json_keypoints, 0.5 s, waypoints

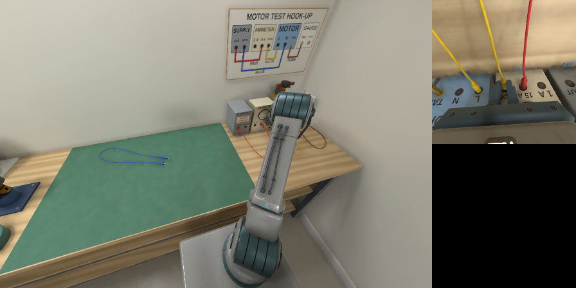R 621 -415 64, 49 0 -87, 0 100 0, 11. Base. Camera 0 127 608, 69 -21 -69, -29 -96 0
{"arm": {"points": [562.8, -415.4, 168.8, 621.3, -431.1, 64.0, 621.4, -399.7, 64.1]}, "base": [0.0, 0.0, 0.000]}

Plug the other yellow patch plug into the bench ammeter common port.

{"arm": {"points": [567.5, -414.5, 167.7, 627.5, -425.2, 63.9, 627.6, -405.2, 63.8]}, "base": [0.1, 0.0, 0.000]}
